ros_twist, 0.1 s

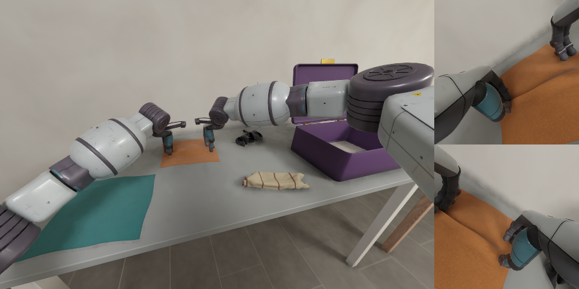R 985 -188 822, 3 1 -100, 100 0 3, 39, tips 21 28 153, 30 86 155, 6 88 155. L 985 18 817, 4 0 -100, -100 1 -4, 8, tips 23 -49 148, 30 -74 151, 6 -80 152. Base. Head -16 28. Camera 278 -25 1209, 85 -24 -47, -28 -96 0

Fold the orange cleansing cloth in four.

right_twist: {linear: {x: -0.001, y: -0.006, z: -0.003}, angular: {x: -0.01, y: -0.03, z: 0.00}}
right_gripper: {position: 0.031}
right_thumb: {thumb_x: -0.001, thumb_y: 0.023, thumb_z: 0.005}
right_index: {index_x: 0.000, index_y: 0.000, index_z: 0.000}
right_middle: {middle_x: 0.000, middle_y: 0.000, middle_z: 0.000}
left_twist: {linear: {x: 0.000, y: 0.000, z: 0.000}, angular: {x: 0.00, y: 0.00, z: 0.00}}
left_gripper: {position: 0.013}
left_thumb: {thumb_x: -0.001, thumb_y: 0.010, thumb_z: 0.005}
left_index: {index_x: 0.000, index_y: 0.000, index_z: 0.000}
left_middle: {middle_x: 0.000, middle_y: 0.000, middle_z: 0.000}
cmd_vel: {linear: {x: 0.000, y: 0.000}, angular: {z: 0.00}}
head: {pan: 0.00, tilt: 0.00}
